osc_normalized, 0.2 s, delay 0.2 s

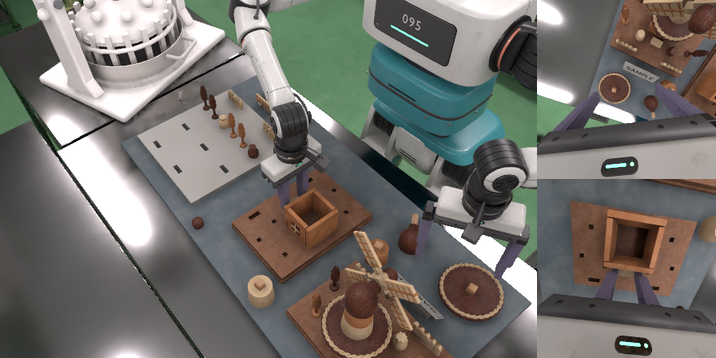R 468 -6 69, -1 0 -100, 100 -3 -1, 37. L 380 360 181, 0 1 -100, 50 -86 -1, 128. Base. Camera 910 545 997, -36 -53 -77, -78 62 -6

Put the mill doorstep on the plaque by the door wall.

[0.000, 0.000, 0.000, 0.000, 0.000, 0.000, 0.46, 0.000, 0.000, 0.000, 0.000, 0.000, 0.000, -1.00, 0.000, 0.000, 0.000]
